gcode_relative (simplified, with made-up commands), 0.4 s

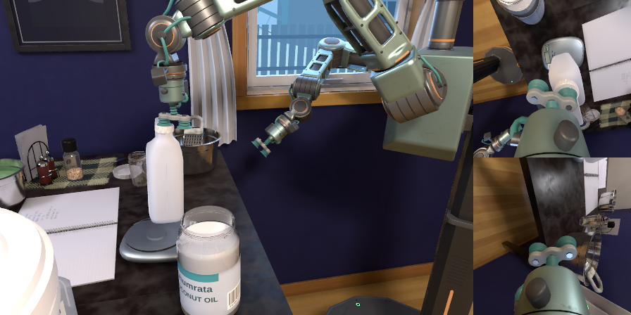R 497 198 115, 48 59 -65, 40 52 76, 40. L 474 603 295, -2 -1 -100, 96 28 -2, 0. Camera -32 1122 510, 52 -77 -37, -83 -55 0

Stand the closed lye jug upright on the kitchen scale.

T1 G91 G1 X0.1 Y-0.6 Z0.0
T2 G91 G1 X-7.4 Y51.7 Z-17.1
